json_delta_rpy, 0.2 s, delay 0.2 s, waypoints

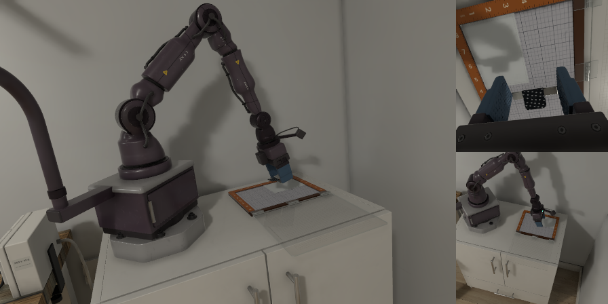R 248 299 70, 18 18 -97, 70 -71 0, 61. Camera 511 -525 358, -45 86 -22, 89 43 -14

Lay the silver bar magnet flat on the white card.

{"arm": {"position": {"x": 0.2, "y": 64.1, "z": -28.1}, "rotation": {"roll": 0.2, "pitch": -0.2, "yaw": -0.6}, "grip": 0.57}}
